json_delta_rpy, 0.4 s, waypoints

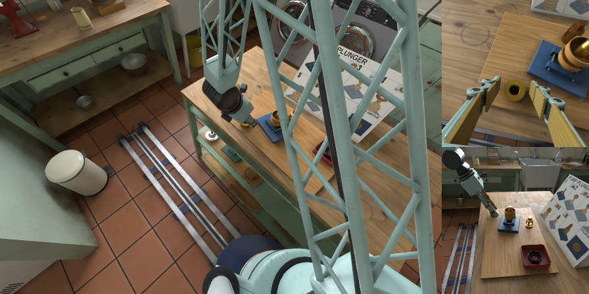R 599 337 870, 47 -18 -87, -36 -93 0, 68. Camera 42 235 1578, 46 19 -87, 38 -93 0

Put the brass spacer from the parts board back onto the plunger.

{"arm": {"position": {"x": -0.1, "y": 0.1, "z": -0.1}, "rotation": {"roll": 0.1, "pitch": 0.0, "yaw": 0.1}, "grip": 0.20}}
